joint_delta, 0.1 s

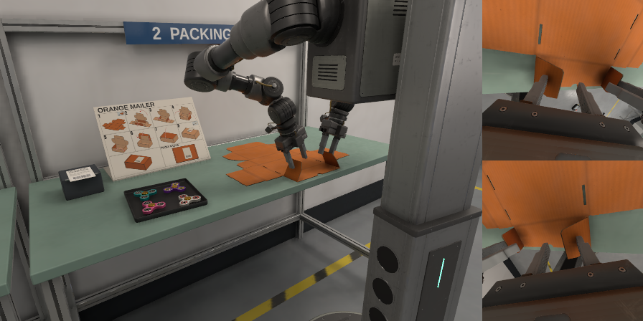R joints 78 30 -115 112 -44 -12 -27, 395 -106 64, -7 37 -93, 18 -91 -38, 52. L joints 72 21 -110 118 -48 -31 5, 366 42 64, 7 -37 -93, 18 -91 38, 57. Torso joints 848. Base. Camera -543 632 434, 88 -35 -32, -38 -92 -3

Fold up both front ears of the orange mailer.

R580470497522398516590522 L597464488529385578638518 T498 B500500500
